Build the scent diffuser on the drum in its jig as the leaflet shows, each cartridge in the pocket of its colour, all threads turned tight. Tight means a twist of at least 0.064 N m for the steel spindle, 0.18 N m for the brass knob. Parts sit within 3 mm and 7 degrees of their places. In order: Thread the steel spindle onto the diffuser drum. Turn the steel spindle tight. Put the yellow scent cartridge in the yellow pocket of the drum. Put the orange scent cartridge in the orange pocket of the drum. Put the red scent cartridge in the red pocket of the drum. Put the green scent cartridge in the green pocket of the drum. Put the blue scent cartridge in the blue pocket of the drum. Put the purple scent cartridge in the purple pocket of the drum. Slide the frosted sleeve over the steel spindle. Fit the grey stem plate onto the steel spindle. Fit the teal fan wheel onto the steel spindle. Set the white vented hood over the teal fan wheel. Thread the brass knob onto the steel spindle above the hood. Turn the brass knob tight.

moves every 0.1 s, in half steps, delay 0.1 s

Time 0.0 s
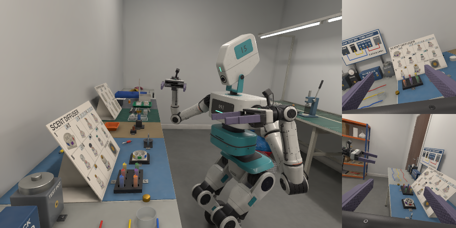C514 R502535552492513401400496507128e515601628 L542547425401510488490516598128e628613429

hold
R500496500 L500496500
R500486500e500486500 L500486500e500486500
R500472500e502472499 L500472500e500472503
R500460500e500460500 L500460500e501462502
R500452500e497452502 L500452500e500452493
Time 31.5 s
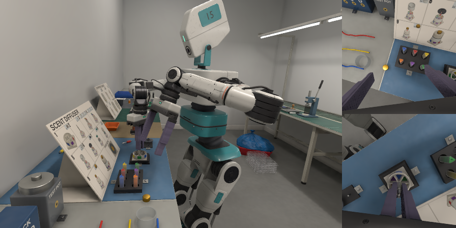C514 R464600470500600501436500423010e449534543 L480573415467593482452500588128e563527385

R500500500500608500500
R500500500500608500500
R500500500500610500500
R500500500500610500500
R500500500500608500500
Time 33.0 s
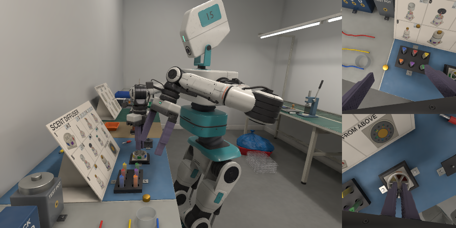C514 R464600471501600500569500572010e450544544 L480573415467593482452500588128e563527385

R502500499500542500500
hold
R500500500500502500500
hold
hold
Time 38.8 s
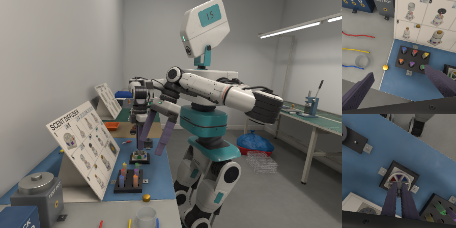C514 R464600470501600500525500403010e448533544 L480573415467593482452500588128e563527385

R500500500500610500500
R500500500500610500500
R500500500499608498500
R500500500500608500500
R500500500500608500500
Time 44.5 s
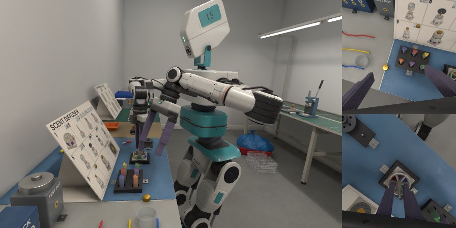C514 R464600471501600499575499433020e448532544 L480573415467593482452500588128e563527385

R500500500501414502500
R502500499500442500500
R502500499500474500500
R500500500
hold
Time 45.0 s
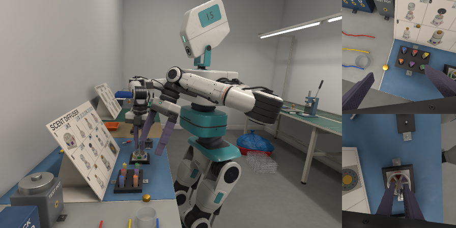C514 R464600470500600500599500483020e448531544 L480573415467593482452500588128e563527385

R500500500500502500479
hold
R500500500
hold
hold
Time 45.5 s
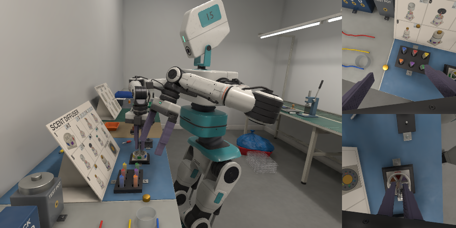C514 R464600470500600500598500483011e448531544 L480573415467593482452500588128e563527385

hold
R500500500500516500500
R500500500500544500500
R500500500500572500500
R500500500500594500500
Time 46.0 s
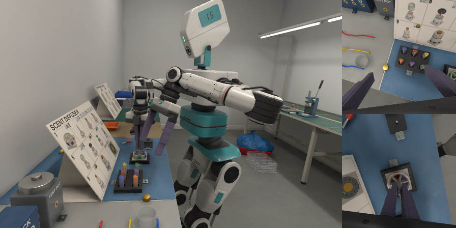C514 R464600470500600500588500453011e448531544 L480573415467593482452500588128e563527385

R500500500500606500500e502512499
R500500500500608500500
R500500500499608498500
R500500500499610498500
R500500500500610500500
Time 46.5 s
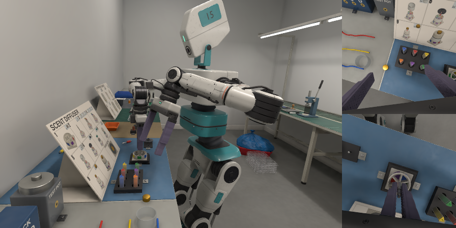C514 R464600470500600500504500400011e448533544 L480573415467593482452500588128e563527385

R500500500500608500500
R500500500500608500500
R500500500500608500500
R500500500500608500500
R498500501500610500500
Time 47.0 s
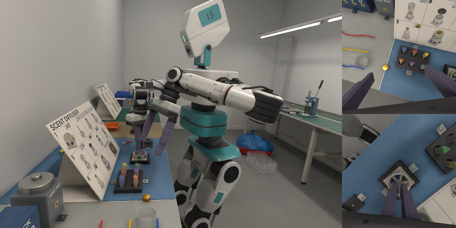C514 R464600470500600500422500437011e449535544 L480573415467593482452500588128e563527385

R498500501500610500500
R500500500500608500500
R500500500500608500500
R500500500500608500500
R500500500500608500500
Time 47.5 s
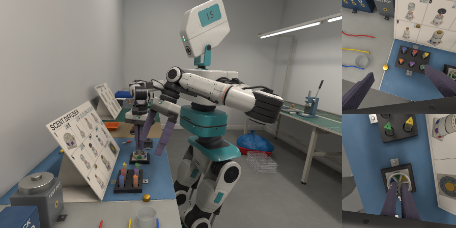C514 R464600470500600500411500546011e449537543 L480573415467593482452500588128e563527385

R500500500500610500500
R500500500500610500500
R498500501500610500500e503518500
R498500501500610500500
R500500500500610500500
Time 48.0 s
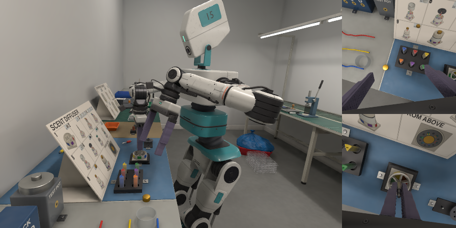C514 R464600470500600500485500599011e449540544 L480573415467593482452500588128e563527385

R500500500500608500500
R501500502502608499500
R500500500502602499500
R500500500500586500500
R502500499500558500500
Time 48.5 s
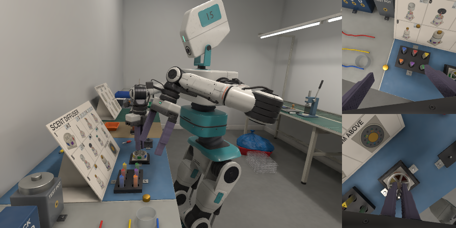C514 R464600471501600500575499567011e450543543 L480573415467593482452500588128e563527385

R500500500500526500500
hold
hold
R500500500500500500510
hold
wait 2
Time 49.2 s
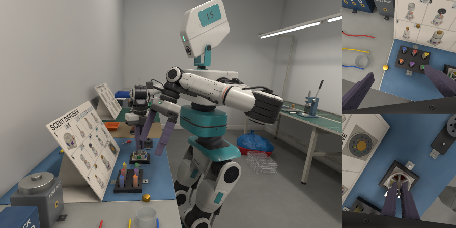C514 R464600471500600500586500552016e451544543 L480573415467593482452500588128e563527385

hold
hold
R500496500 L497502502
R500476500 L483512510500506493500
R500452500 L467526519502514486460
R498434501e493452493 L448542530505522477460
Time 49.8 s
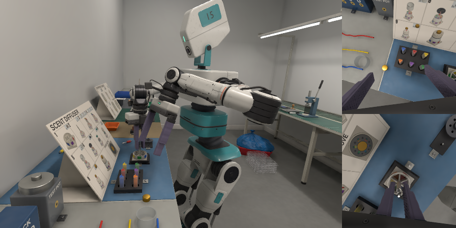C514 R464596470500600500586500552020e450542543 L477575417470594483455501589128e556528386

R498420504501496502500e489424498 L433550541507528473460
R488414521501484504500e483402517 L427554545507530473500
R477416544499472508539e479398547 L427556545509530474460
R464438570500466510500e478424575 L432554542509526479460
R455464592501462512500e480444596 L440548536507520485460
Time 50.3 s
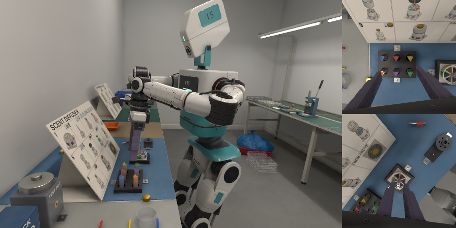C514 R461576475496600499579503561020e447522548 L461588426491599495478503598088e532532393

R449484601502460513500e483472606 L456536524503514490460
R447490605504460512500e488494610 L471522514502508496476
R448492606504462512500e497502608 L486510505502504499500
R447492605505464514500e507500609
R449492603508464514500
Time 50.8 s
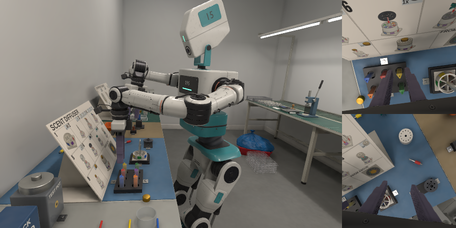C514 R447570503485599497550511586059e443515578 L450597433501600500490500600030e518535402

R449492603508462514500
R447492605509462513500
R447492605509464513500 L498500501
R449492603511464515500
R449494603511464515500 L500500500
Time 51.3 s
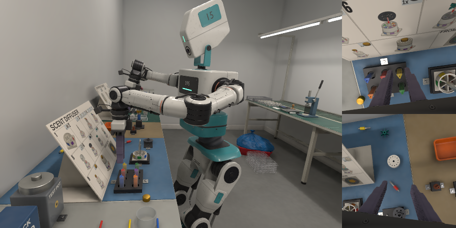C514 R433568532473596495515509598059e451517609 L450597433500600500490500600030e518535402

R453504595512466513500
R458516582511470512500
R469522557507480510500
R483522532504490505500
R494514512
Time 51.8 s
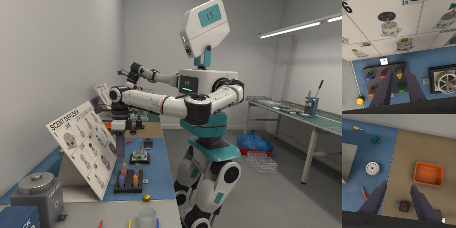C514 R421571556463593493485501599059e467523631 L450597433500600500490500600030e518535402

hold
R500500500501500502500
hold
hold
L500516500501500502500
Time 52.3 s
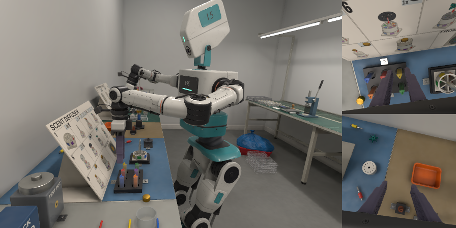C514 R420572557463593494484500599059e467523632 L450597433500600500490500600030e518535402

L502530499
L502532499
L500526500500500500470
L500516500
hold
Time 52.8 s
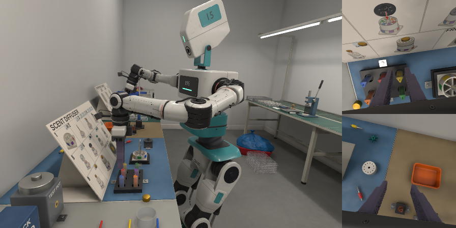C514 R420572557463593494484500599059e467523632 L450603432500600500490500600030e519538402

hold
L500496500
L501476502
L502454506500496500500
L506442533500482500500
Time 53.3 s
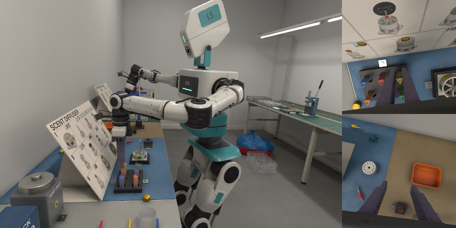C514 R420572557463593494484500599059e467523632 L450600433500600500490500599016e519536402

L510440562500468500500
L515446583499460498500
L518454593502456499500
L517470596502458499500
L517486589502462499500
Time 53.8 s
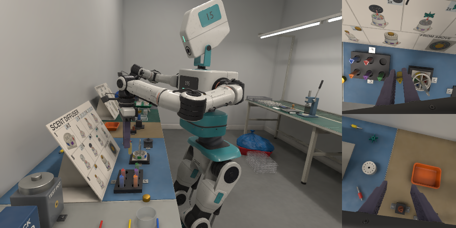C514 R420572557463593494484500599059e467523632 L454586452499600500457500590016e511531408

L512498565500474500500
L506506540500486500500
L504506519502494499500
hold
hold
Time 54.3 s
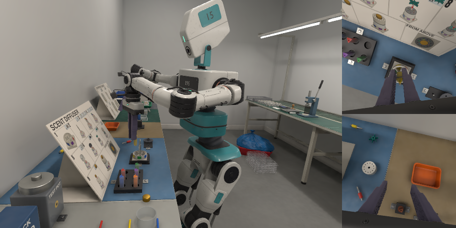C514 R420572557463593494484500599059e467523632 L456585465500600500442500582016e507532412

hold
L503510500500502500500
L508524501
L507538500500502500500
L502548499
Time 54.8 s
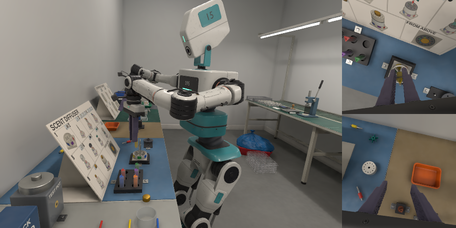C514 R420572557463593494484500599059e467523632 L458589466500600500443500582016e508533411

L500540500
L500528500
L500522500
L500518500
L500518500
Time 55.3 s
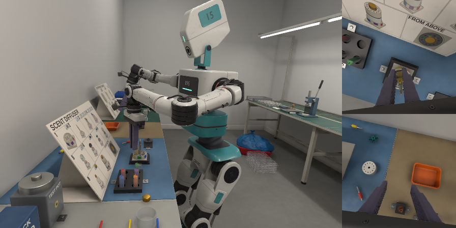C514 R420572557463593494484500599059e467523632 L458598465500600500444500583016e509538411

L500518500
hold
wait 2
L500500500500500500510
L500500500500500500509
hold
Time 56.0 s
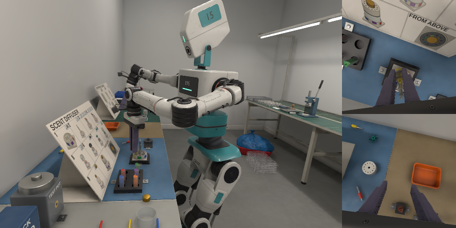C514 R420572557463593494484500599059e467523632 L458601466500600500444500583016e509540411

hold
hold
hold
L499486498
L499460496500502500500
L503446473500510500505
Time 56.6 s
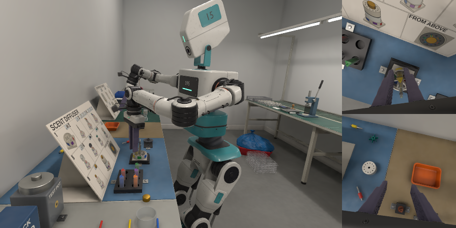C514 R420572557463593494484500599059e467523632 L458599465500600500444500583025e509539411

L509454437500520500500
L514474403499528498500
L516496385499530498500
L514510379500530500500
L516514378500530500500
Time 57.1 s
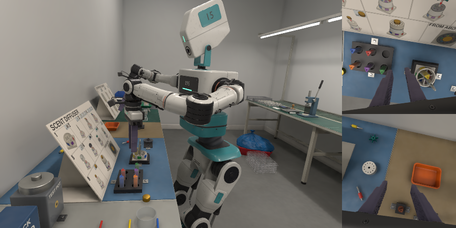C514 R420572557463593494484500599059e467523632 L461591442500600500464500593030e519534401

L516514382500530500500
L515514388498528501500
L512516407497524500500
L507518438497516500500
L504516468
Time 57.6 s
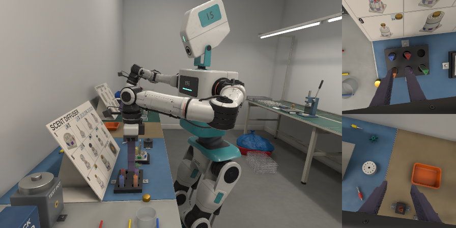C514 R420572557463593494484500599059e467523632 L465595413500600500488500599030e536534392

L502508489500502500500
hold
hold
hold
hold
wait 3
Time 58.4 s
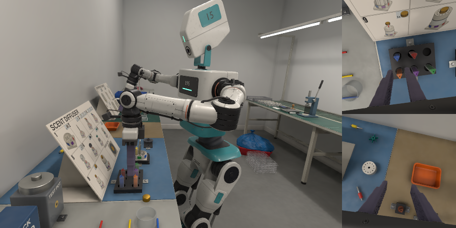C514 R420572557463593494484500599059e467523632 L465597411500600500490500599030e537535391

L501514502
L501530502
L502534499
L500526500500500500470
L500516500
